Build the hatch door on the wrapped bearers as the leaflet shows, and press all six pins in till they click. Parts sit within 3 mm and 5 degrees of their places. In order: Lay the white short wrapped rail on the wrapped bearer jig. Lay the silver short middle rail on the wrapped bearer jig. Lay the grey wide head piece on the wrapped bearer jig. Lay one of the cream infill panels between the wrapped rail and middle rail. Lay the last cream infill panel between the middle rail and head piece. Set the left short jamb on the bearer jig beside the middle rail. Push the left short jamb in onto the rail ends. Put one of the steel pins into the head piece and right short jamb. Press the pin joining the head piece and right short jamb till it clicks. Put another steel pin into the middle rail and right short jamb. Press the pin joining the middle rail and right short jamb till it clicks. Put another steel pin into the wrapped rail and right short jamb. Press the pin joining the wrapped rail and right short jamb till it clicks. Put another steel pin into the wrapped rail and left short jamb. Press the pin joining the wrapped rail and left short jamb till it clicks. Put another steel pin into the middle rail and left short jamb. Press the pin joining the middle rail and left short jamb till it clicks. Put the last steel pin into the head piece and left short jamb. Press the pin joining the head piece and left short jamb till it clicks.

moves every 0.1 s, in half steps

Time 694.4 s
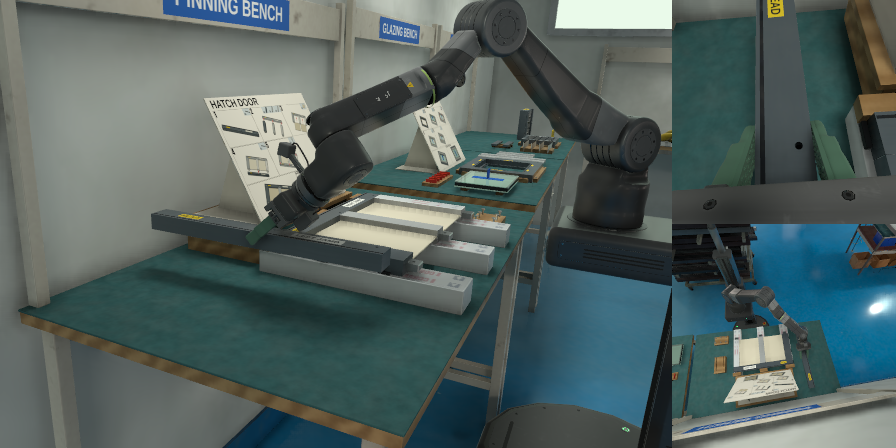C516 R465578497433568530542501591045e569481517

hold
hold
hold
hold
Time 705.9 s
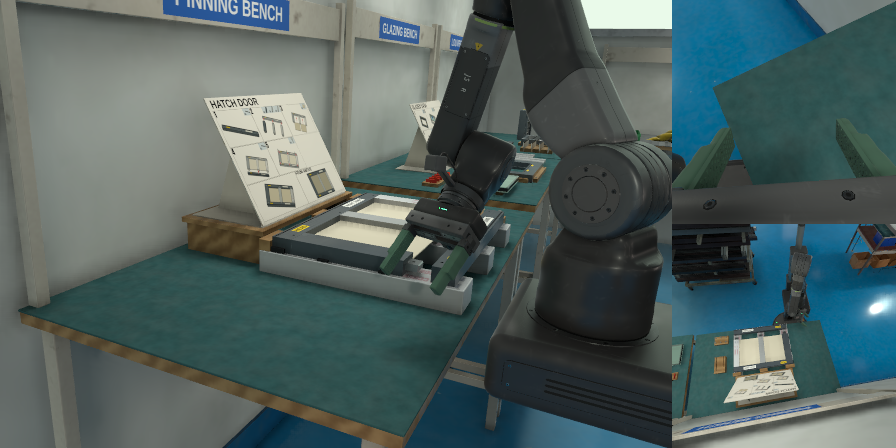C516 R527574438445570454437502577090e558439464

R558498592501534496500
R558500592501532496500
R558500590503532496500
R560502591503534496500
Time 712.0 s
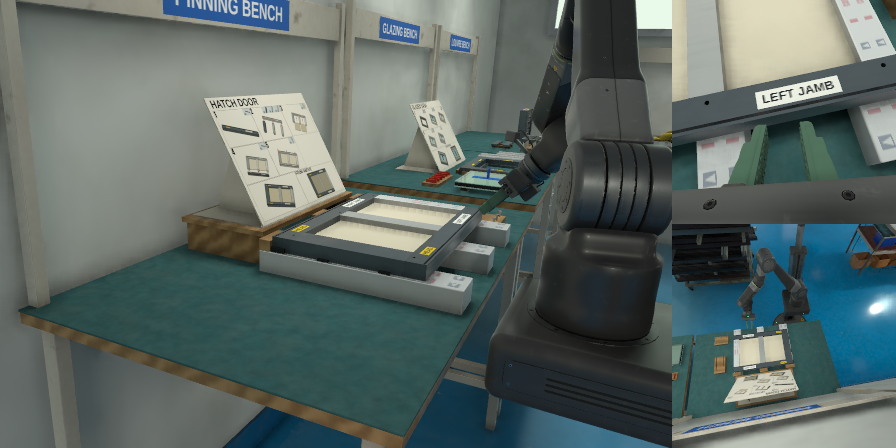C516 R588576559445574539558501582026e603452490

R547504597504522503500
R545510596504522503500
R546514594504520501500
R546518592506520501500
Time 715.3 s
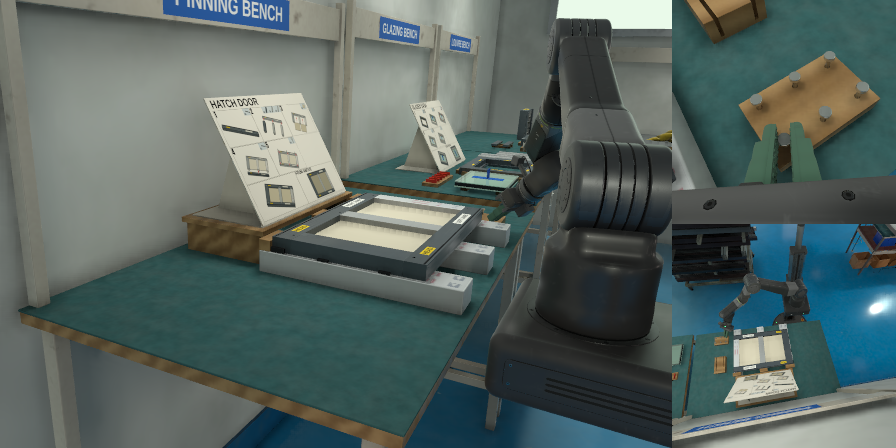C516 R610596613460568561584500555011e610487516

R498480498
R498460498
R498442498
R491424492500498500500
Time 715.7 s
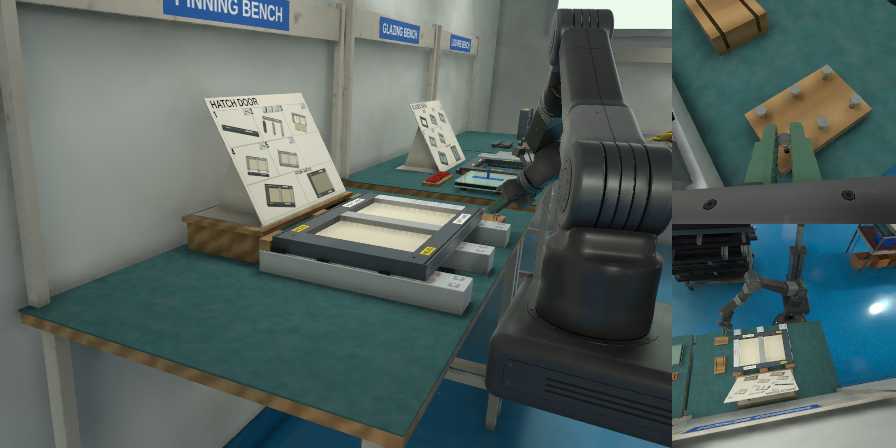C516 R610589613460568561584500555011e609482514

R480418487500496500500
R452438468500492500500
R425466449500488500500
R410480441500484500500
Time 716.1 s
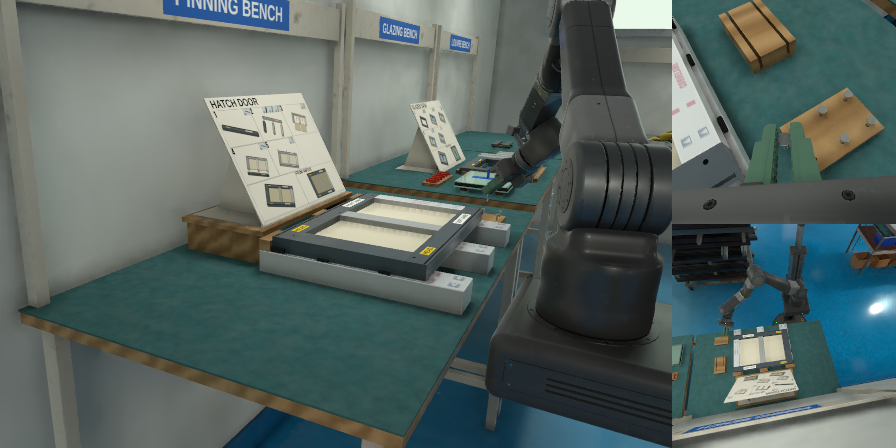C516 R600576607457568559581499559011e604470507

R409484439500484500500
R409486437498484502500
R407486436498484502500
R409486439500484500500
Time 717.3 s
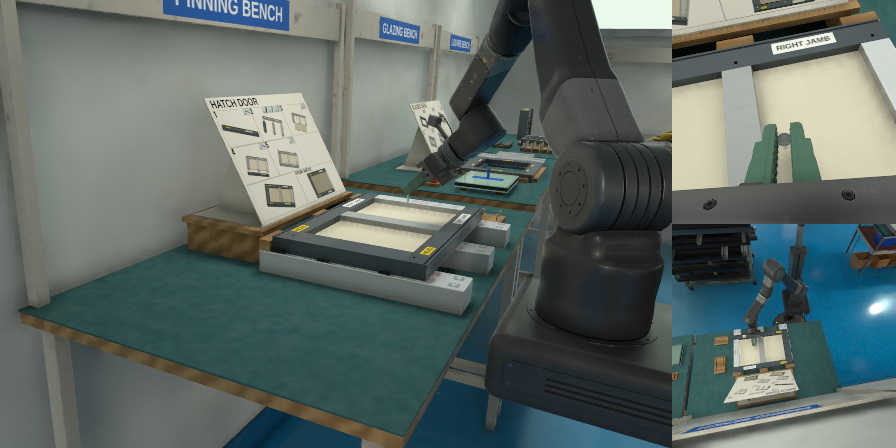C516 R541569567439569540555500583011e578451490

R407496436500484502500
R409498437500484502500
R411498437500484500500
R411500437500482500500
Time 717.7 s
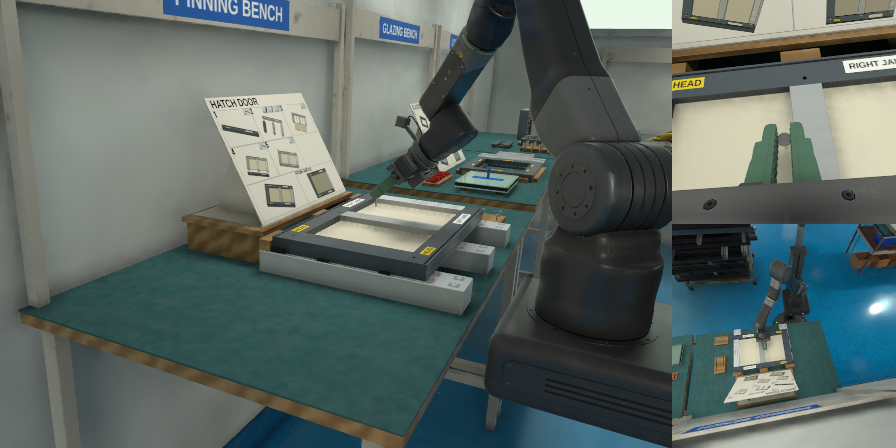C516 R521569554435569533545500589011e568449485

R409500437498482500500
R409502437498484500500
R409502435500484500500
R411502435500484502500
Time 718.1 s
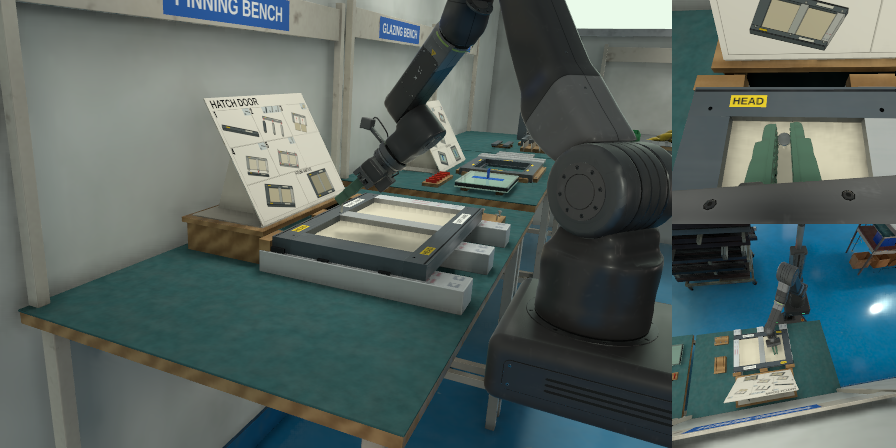C516 R503570542432569525535501594011e558448480

R411504437500484502500
R413506439500484502500
R418508442500486500500
R444516459500490500500
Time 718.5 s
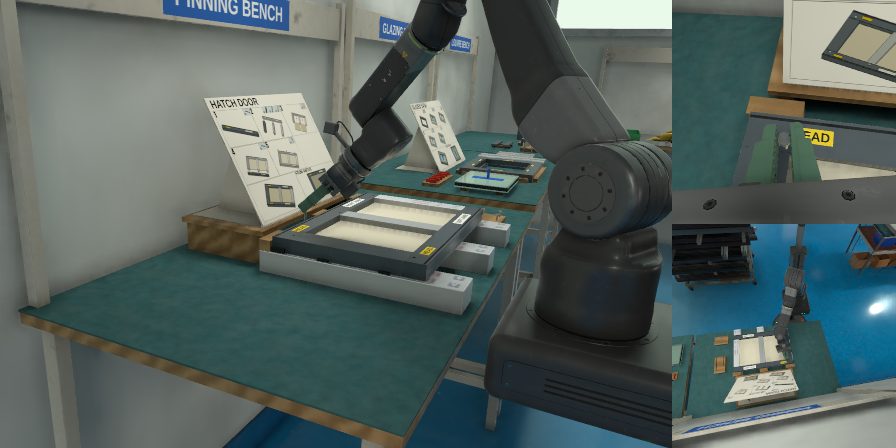C516 R484571529429569517524501597011e548450476

R472524475
R491524491500498502500
R500516498
R502508498
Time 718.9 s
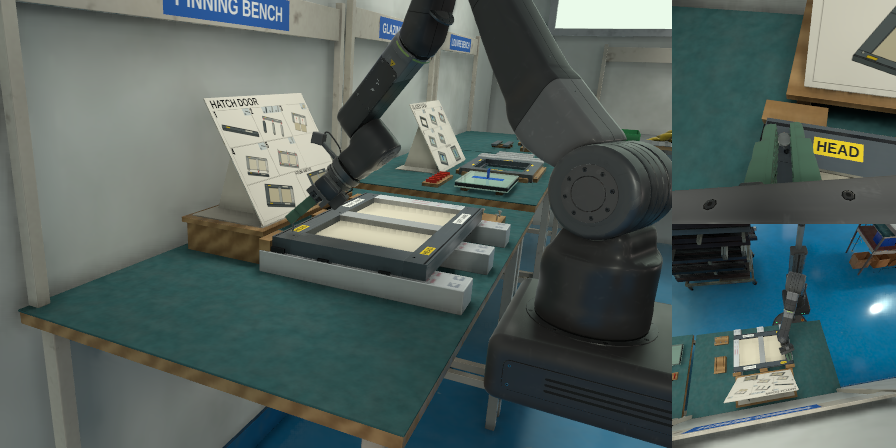C516 R478577525428568514520501598011e544453478

R502502498
hold
hold
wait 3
R502496498
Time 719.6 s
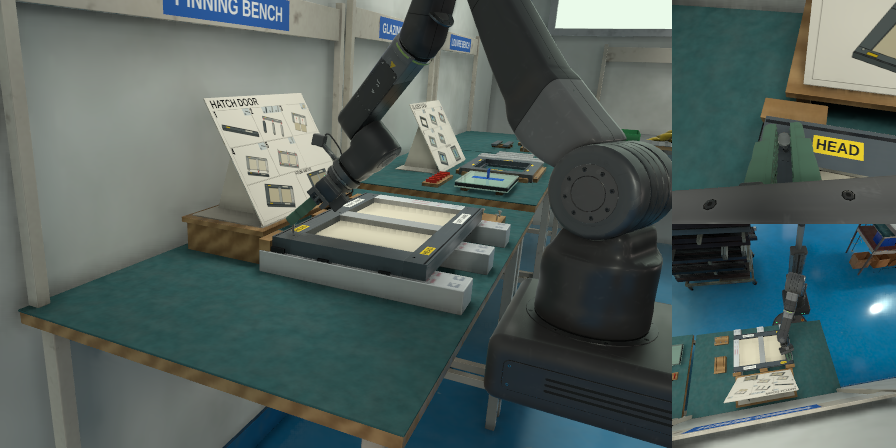C516 R478577525428568514520501598011e544453479

hold
hold
hold
R501500496502500500500
R501502496504498499500
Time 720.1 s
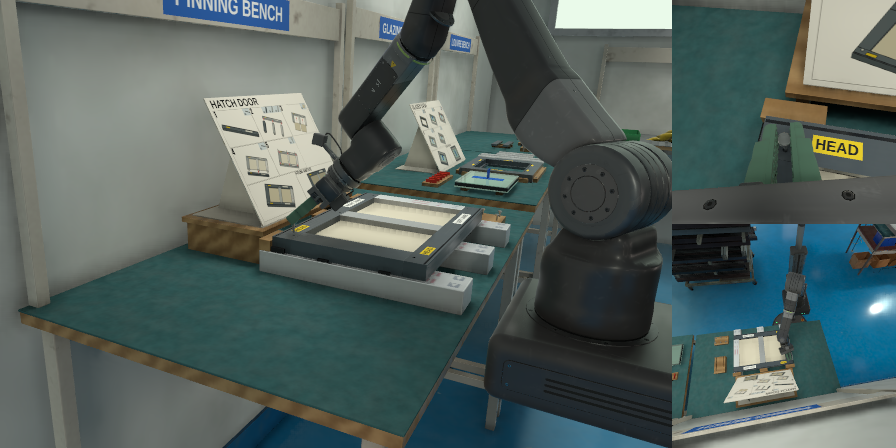C516 R478577525428568514520501598011e545453479

R501504496504498499500
R501508496504500501500
R503510496
R503512496
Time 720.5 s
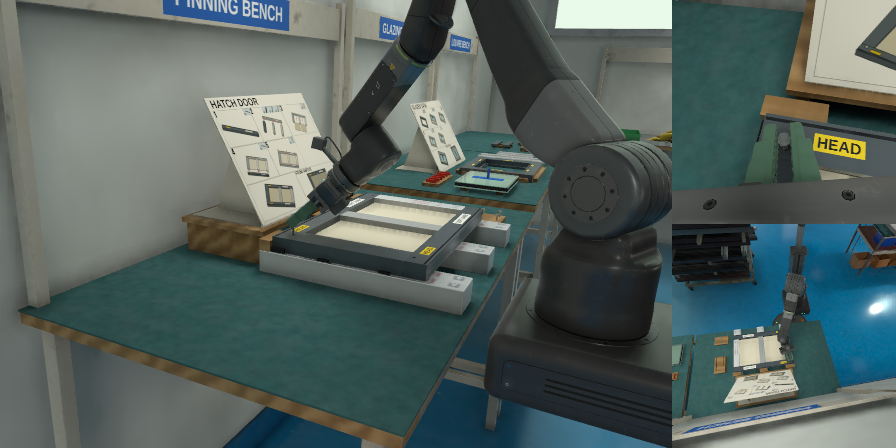C516 R478579524428568516520498598011e544454480

R500514498
R500516498
R502512498
R500510498
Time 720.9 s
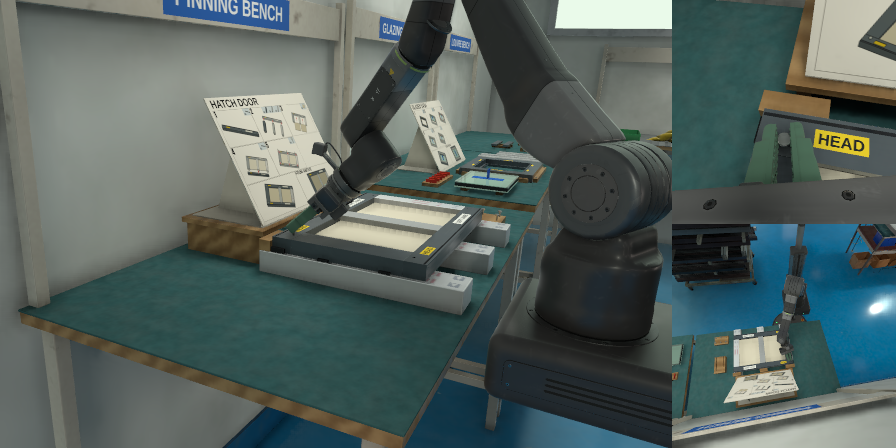C516 R478581524428568516520498598011e543456482

hold
hold
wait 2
R501500496500500500512
hold
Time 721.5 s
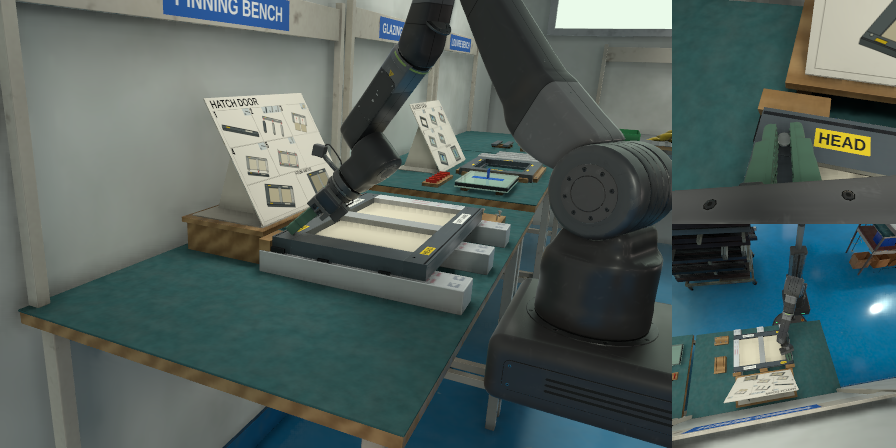C516 R478582524428568516520498598011e543456482

hold
hold
R500498498
R502492498
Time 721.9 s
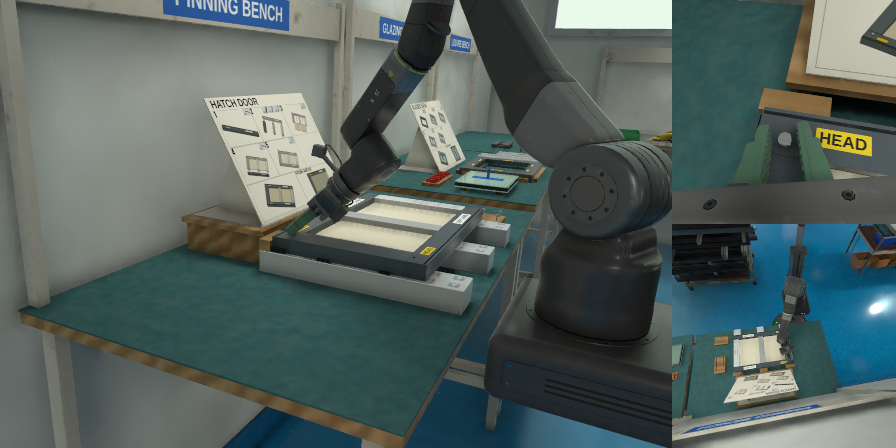C516 R478582524428568516520498598023e543456482

R500486498
R499480492
R498480486
R499490482498500500500
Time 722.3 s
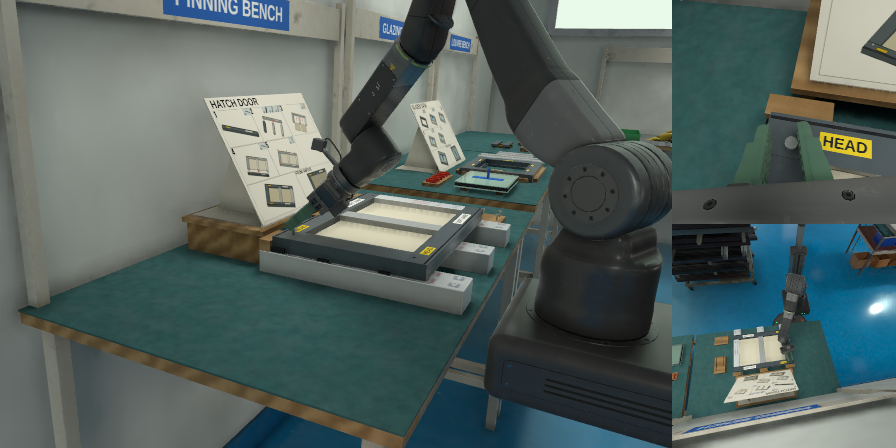C516 R478579523428568515520499598023e544454479

R497504481
R498514488
R499520494
R501528496
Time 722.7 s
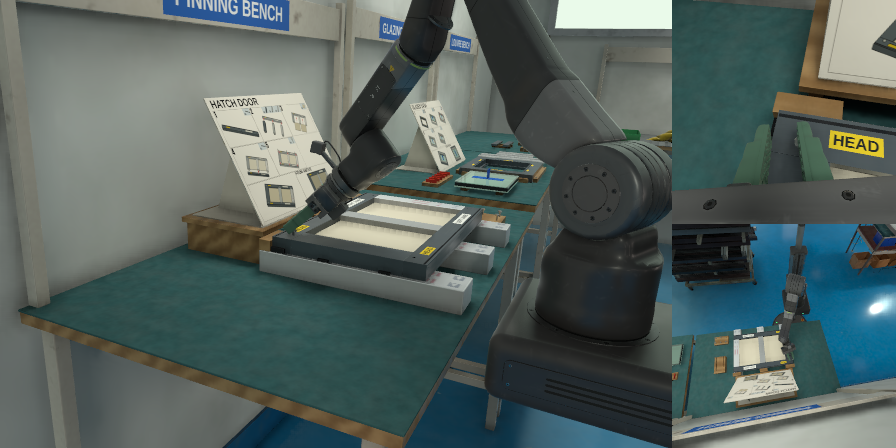C516 R477580521428567516520499598023e543454479

R503534496
R502532498
R502528498
R501528496
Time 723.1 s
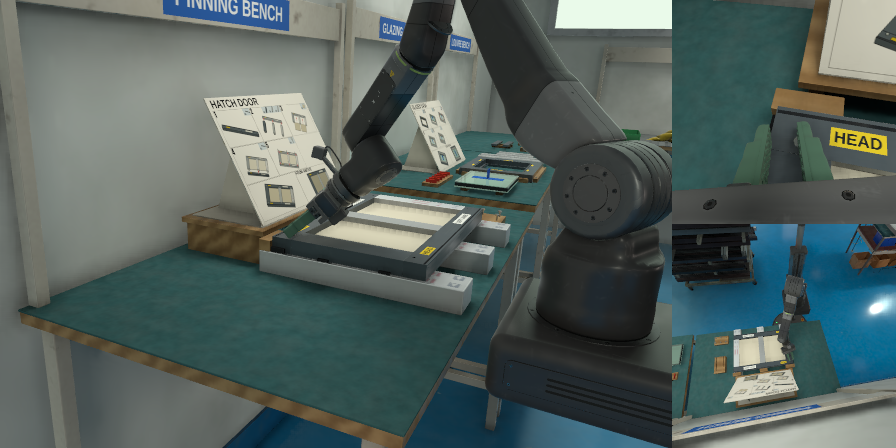C516 R478582521427566516520498598023e542456482

R501530496495500495500
hold
hold
R501514496
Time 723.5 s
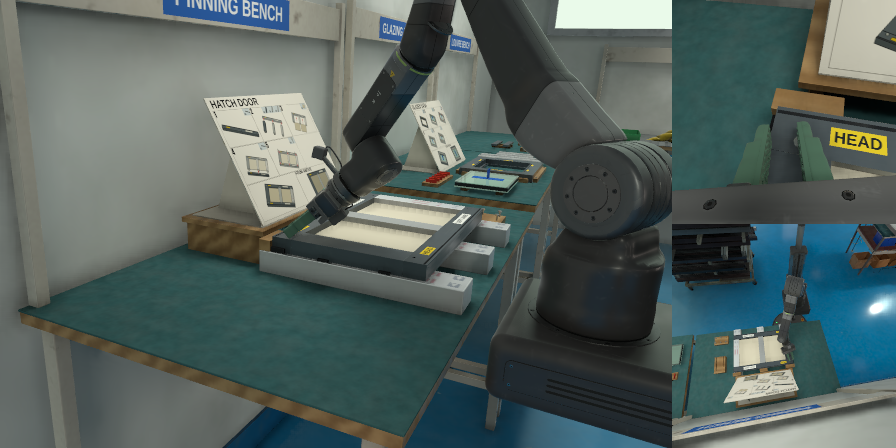C516 R478582521427566516520498598023e542457482

R503498496
R504466499
R515436505498502498504
R545440523500506500500
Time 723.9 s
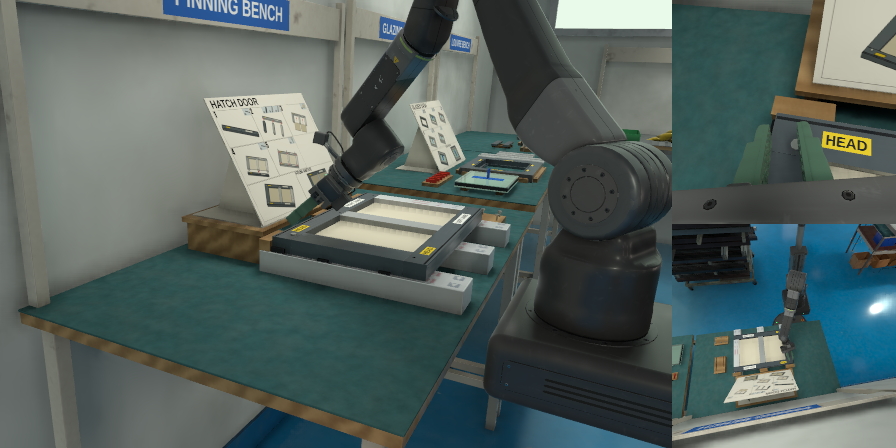C516 R480574522428568516521499598023e545451476

R572462544500512500500
R585480560498514500500
R589484563500514500500
R591488563500514500500
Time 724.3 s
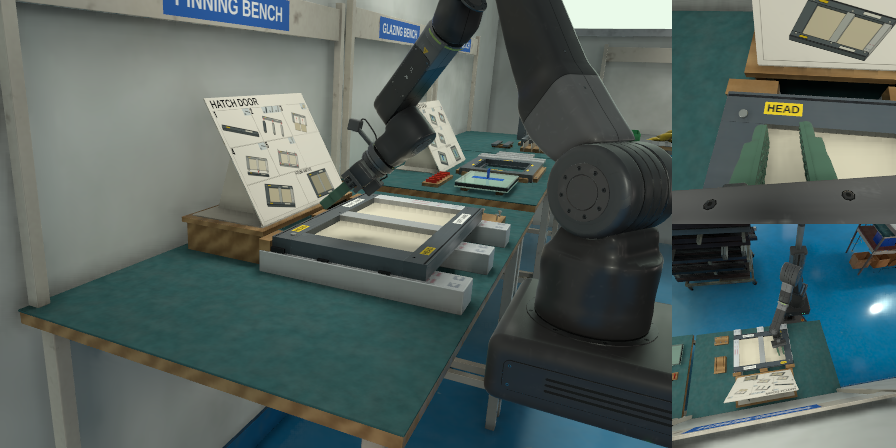C516 R498569535430568522530500595027e556447478

R591488563500516498500
R591490563500516498500
R591492563500516500500
R591494561500516500500
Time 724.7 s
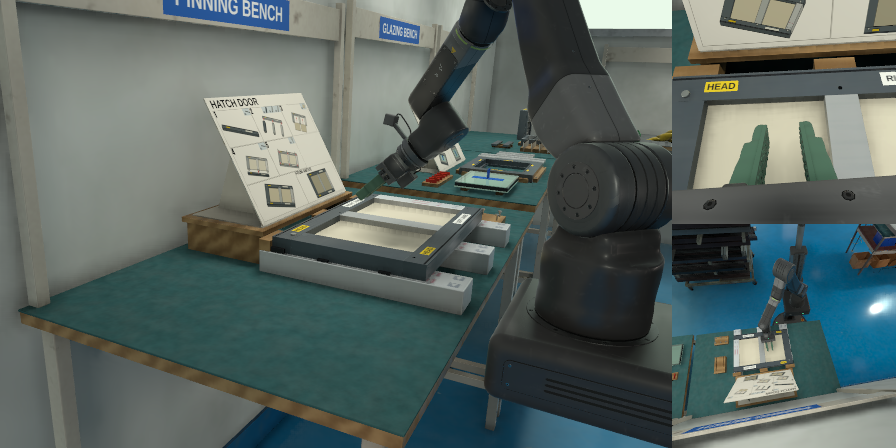C516 R518568549433568530541501591027e566447482

R591496561500516500500
R589496563500516500500
R591500563500514498500
R591502563502514498500
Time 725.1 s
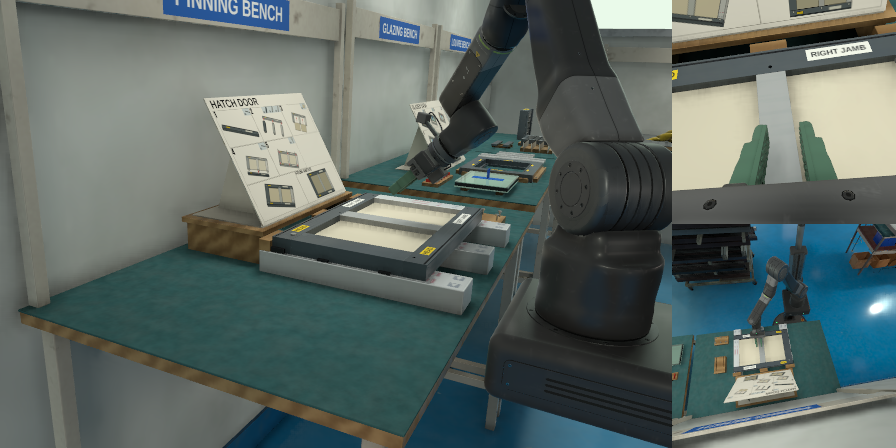C516 R538568563437569537551500586027e576449487

R591504561502516500500
R591506561500516500500
R591510561500516500500
R589512561500514500500
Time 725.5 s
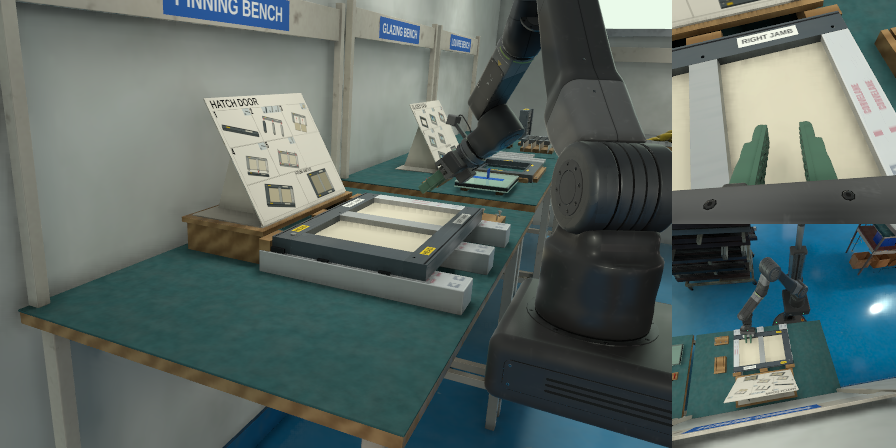C516 R558570577442568544561501580027e585453493

R589514561500514498500
R591516563502516498500
R591518561502516500500
R589522561500516500500
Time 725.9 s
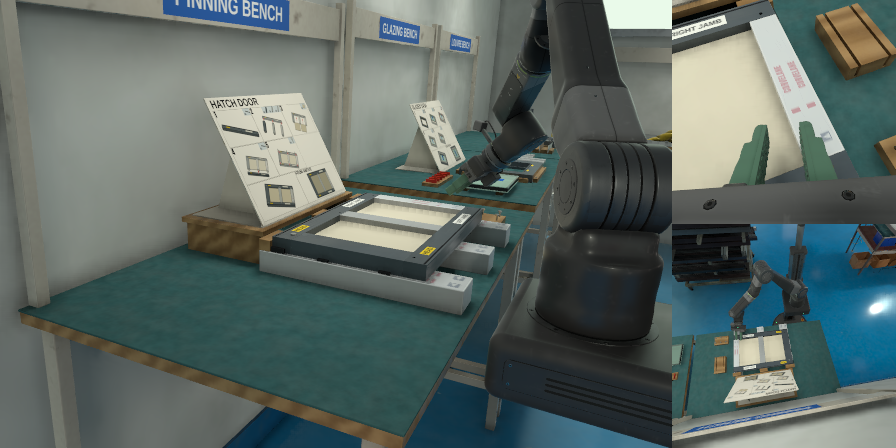C516 R575573589446568549568500574027e594460500

R587522561500516500500
R588524559502514498500
R590524559502514498500
R590526559500516500500
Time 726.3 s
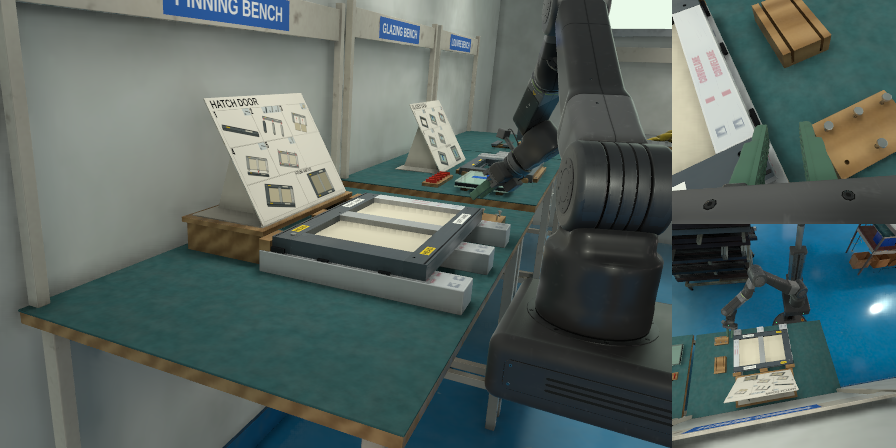C516 R597579604453569555576500565027e603470507

R587528561500516500500
R586528558502514498500
R582528556502514498500
R555532545500512500500
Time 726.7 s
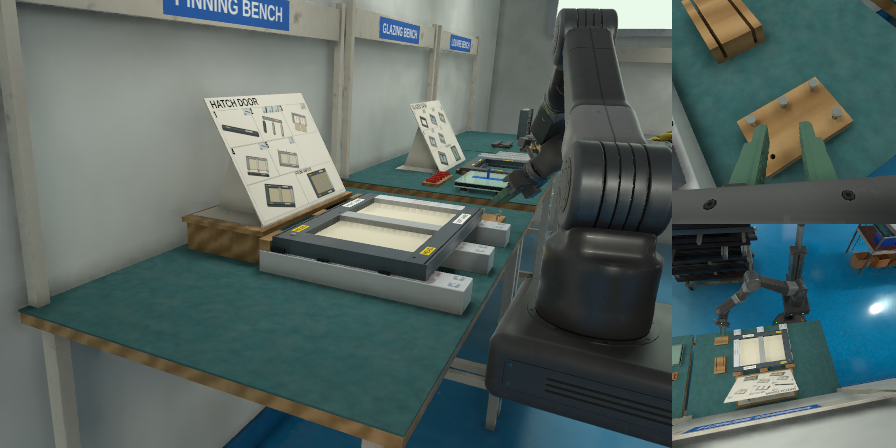C516 R615586617459569560582500557027e611483514

R527536531
R505530517
R499520508
hold
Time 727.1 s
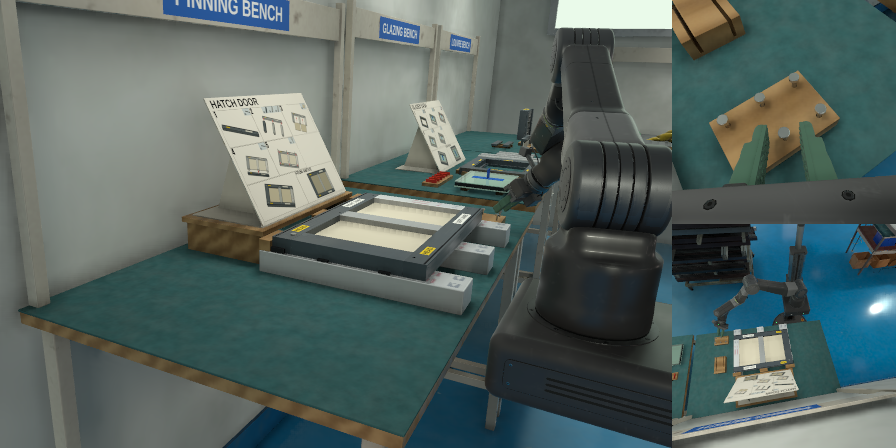C516 R617591621459569560583500556027e613491517

hold
R498498500
hold
hold
R498500500
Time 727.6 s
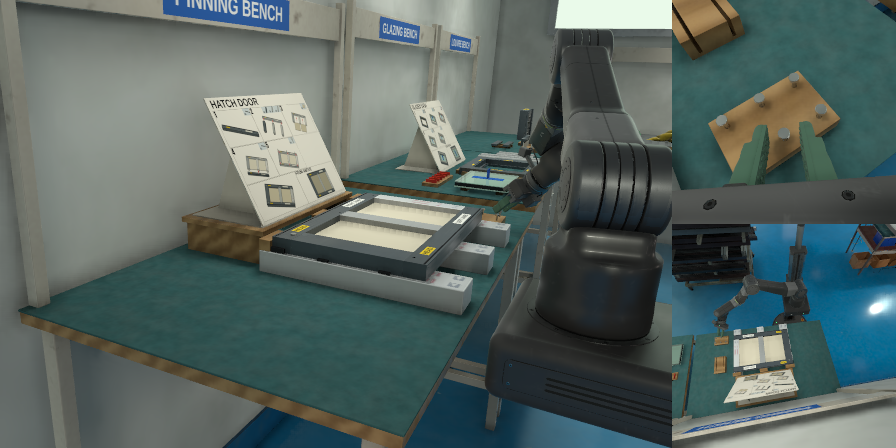C516 R617592621460569560583500555027e612491518

R498502500
R495508503
R493512505502502500500
R493514507
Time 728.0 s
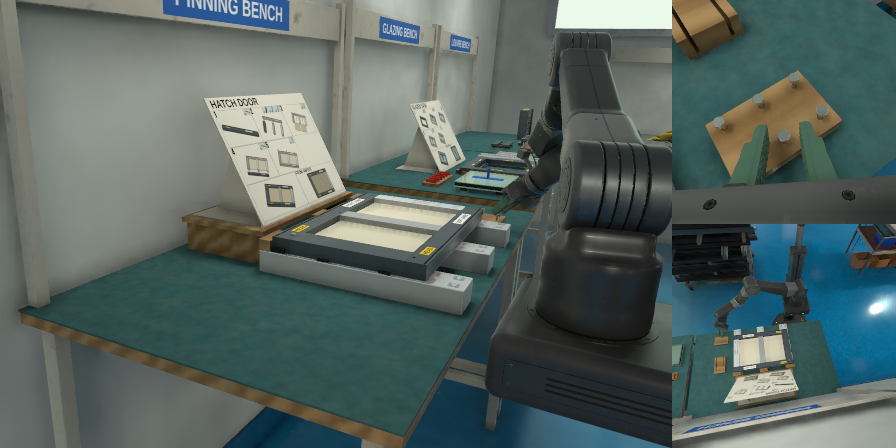C516 R616594622460568561584500555027e612493518

R493514505
R495510503
R496504501
R498500500
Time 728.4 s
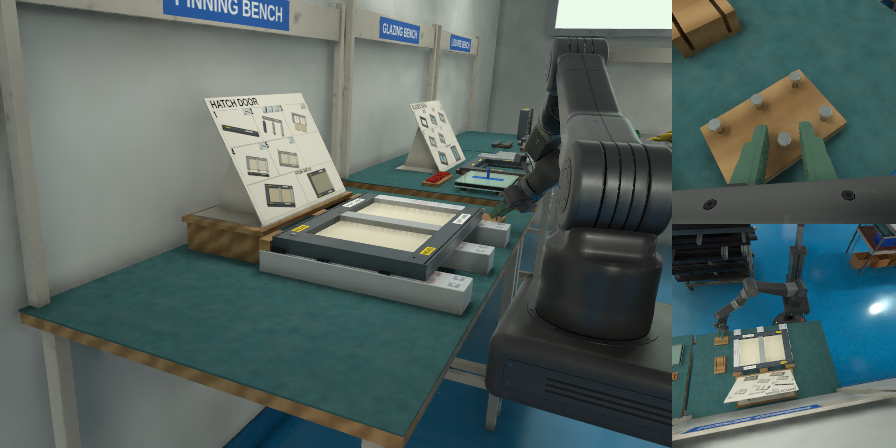C516 R615596623460568561584500555027e612495520

hold
R500498498500500500474
hold
hold
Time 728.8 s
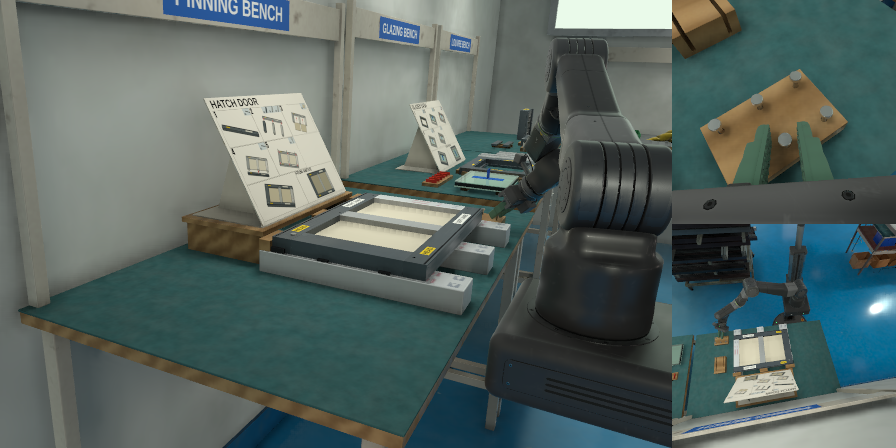C516 R615596623460568561584500555022e612495520

hold
hold
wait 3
R500490500
R500480500
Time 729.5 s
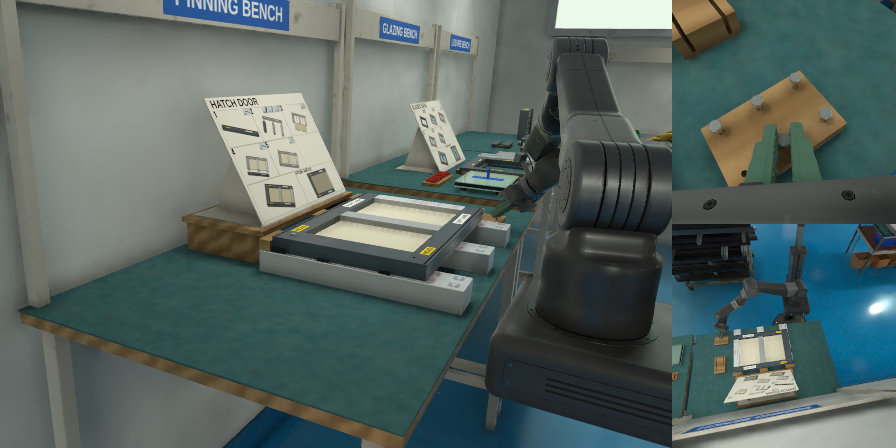C516 R615595623460568561584500555011e612495519

R500460498
R498442498
R491424494502498500500
R479418491500496500500
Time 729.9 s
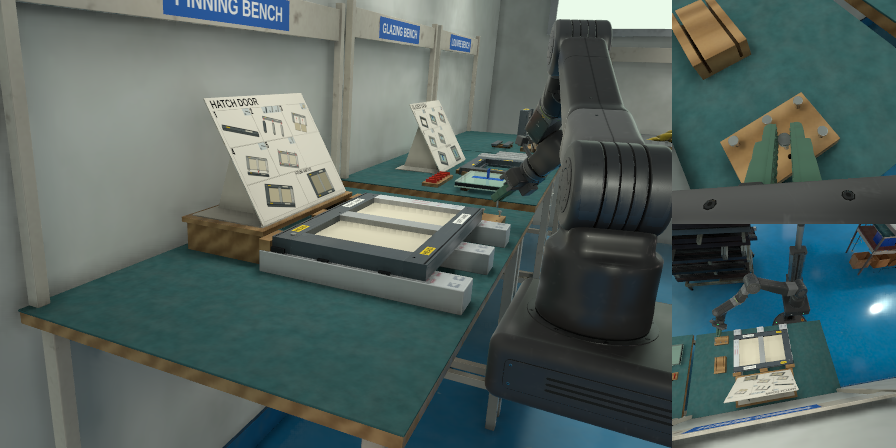C516 R613582623459568561583500555011e610487516

R449436478500494500500
R419462465500490500500
R401478458500486500500
R400480456500486500500
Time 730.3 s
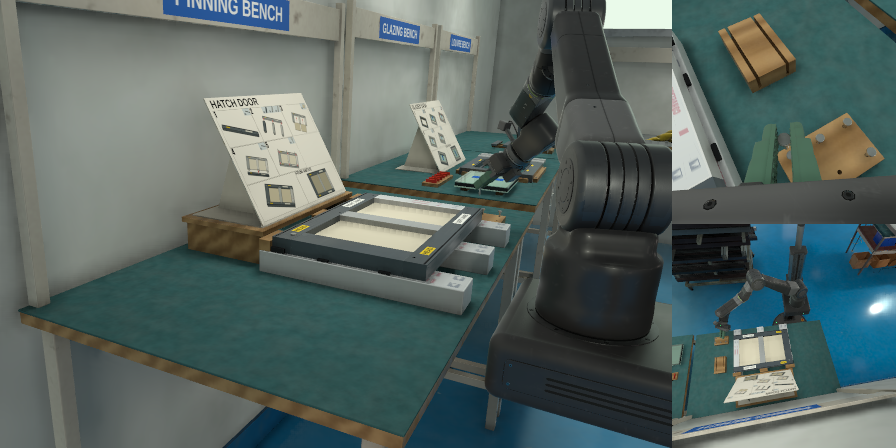C516 R596574616455568558579500562011e603476511

R400482454498486500500
R400482454498486500500
R400484456500486500500
R400486454500486500500
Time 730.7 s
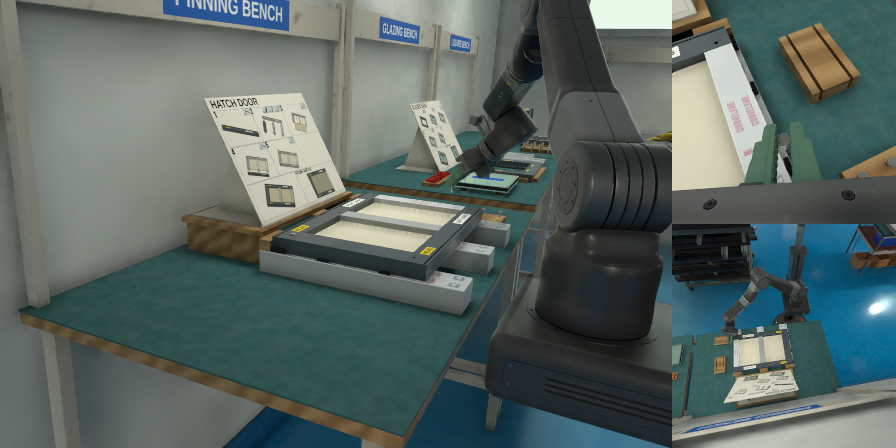C516 R575571606450568553572499569011e593468507

R400488454500486500500
R400490456500486500500
R400492456500486500500
R400494456500486502500
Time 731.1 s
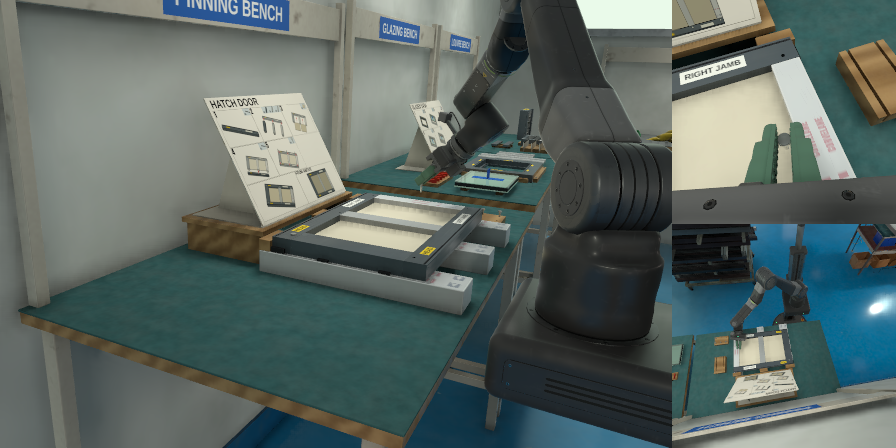C516 R553569597445568547565499576011e583462502

R400496454500486502500
R400498454500486500500
R400500454500486500500
R400500456500486500500
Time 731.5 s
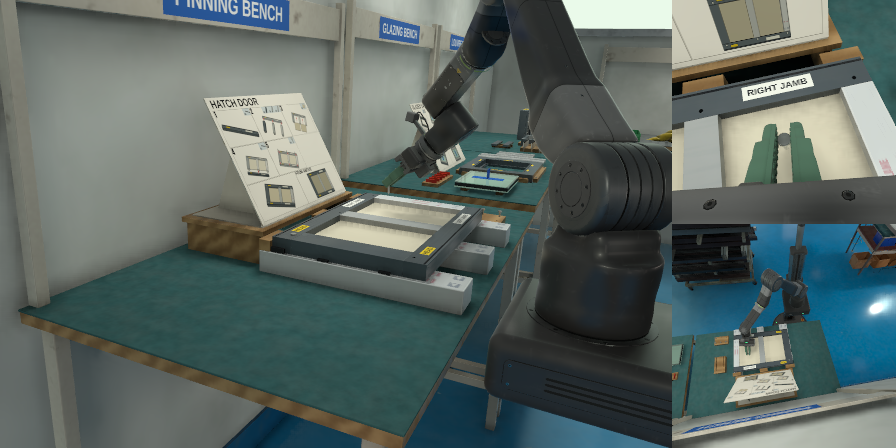C516 R531569587440568541557500582011e573460499

R402504456500486500500
R402504454500486500500
R404506454500486500500
R410508457500486500500
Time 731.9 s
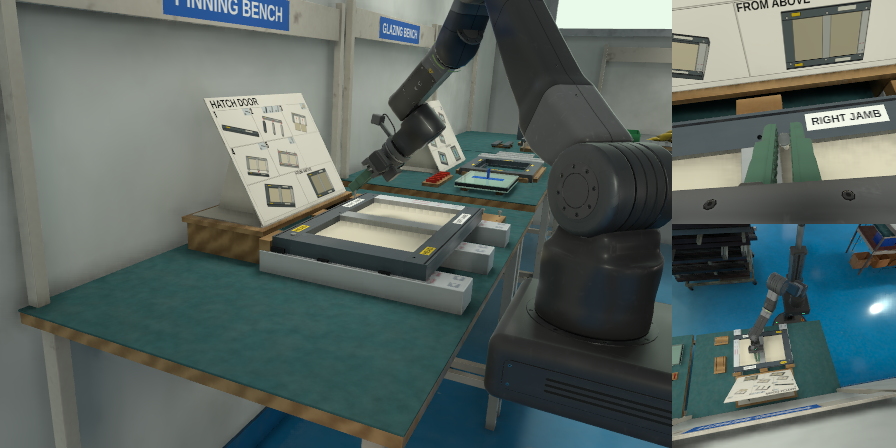C516 R512571579437569536549499587011e562460496

R438518470
R468526485500496502500
R489524492
R499518496
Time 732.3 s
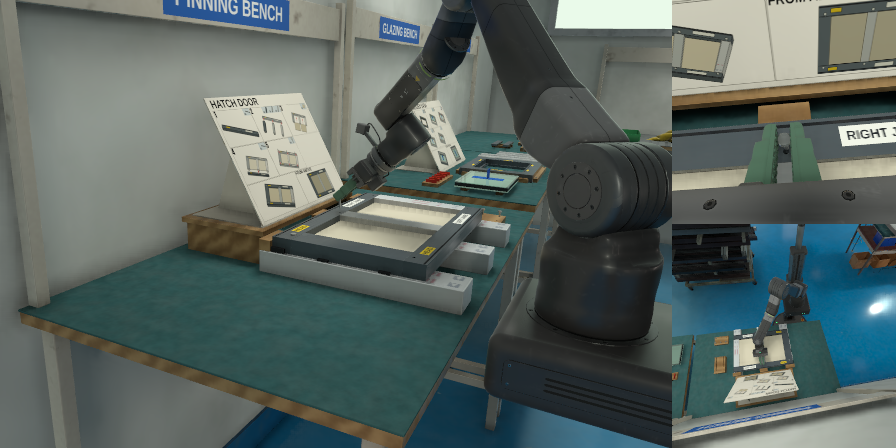C516 R503576575435568533545500589011e557463497

hold
hold
hold
R500502498
R501504496
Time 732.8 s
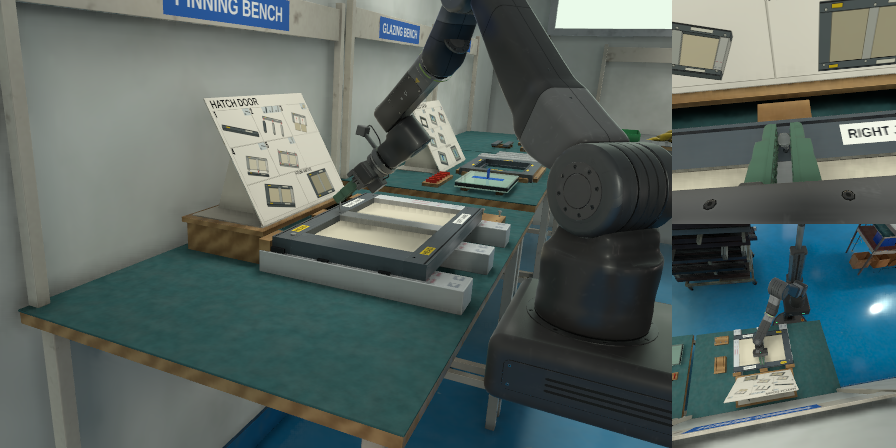C516 R503577575435568533545500589011e557464497

R501508496
R503512496
R502516498
R500516498
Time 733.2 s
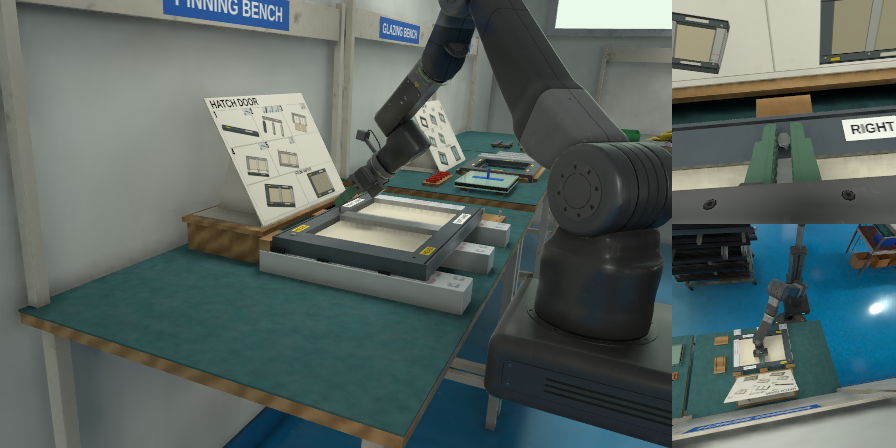C516 R503580575435568533545500589011e556465499

R500512498
R500510498
hold
hold
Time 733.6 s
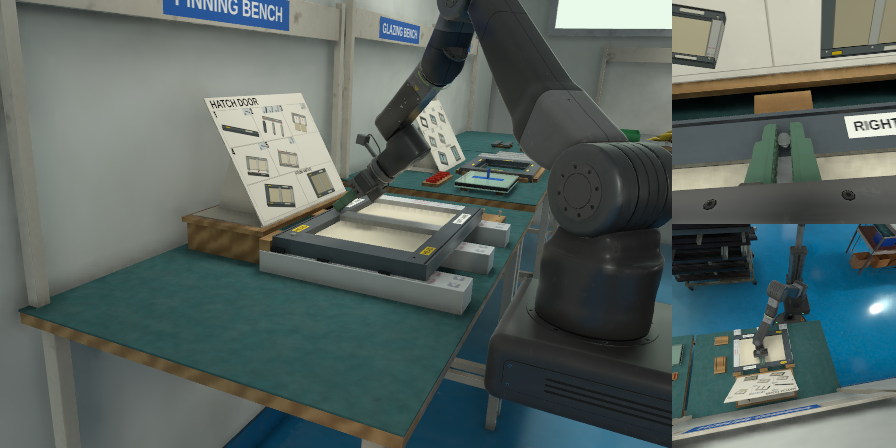C516 R503582575435568533545500589011e556467500

hold
R500500498
R500500498500500500512
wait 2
R500498498
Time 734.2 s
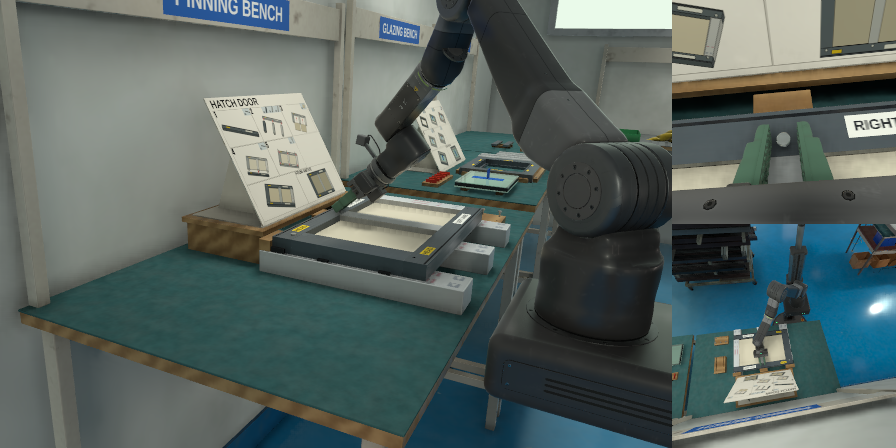C516 R503582575435568533545500589023e556467500

hold
R500490498
R501484496
R497478491
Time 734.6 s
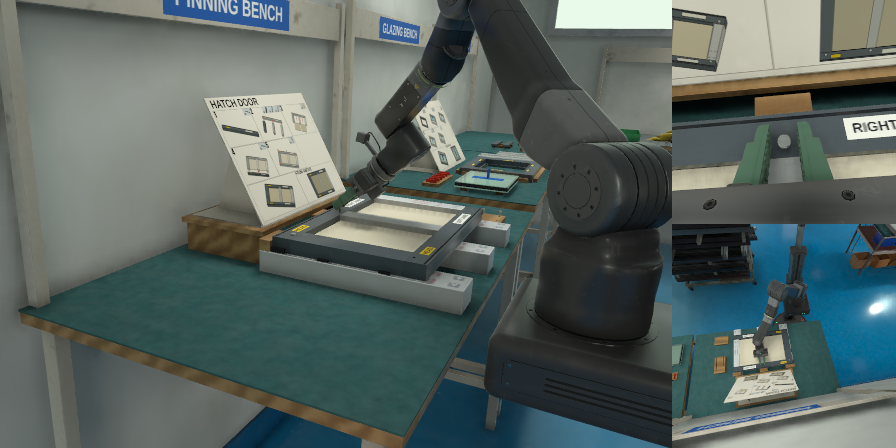C516 R503580575435568533545500589023e556466499

R496478487
R493490483500498500500
R493506481
R496516487
